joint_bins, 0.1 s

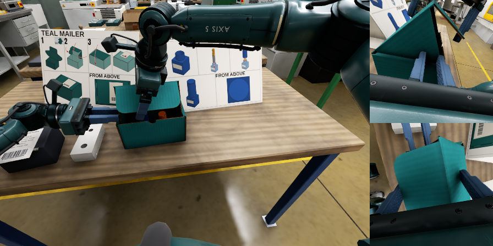R joints 111 14 -100 83 -74 64 -28, 519 57 159, 23 35 -91, 96 5 27, 104. L joints 53 50 -53 84 -34 61 -82, 516 133 117, 6 -99 -13, -100 -6 -1, 22. Torso joints 271. Base. Camera 111 -12 408, 76 -11 -65, -14 -99 0

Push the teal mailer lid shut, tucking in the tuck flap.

127 128 126 128 123 124 129 230 128 128 128 128 128 128 128 51 128 128 128 128
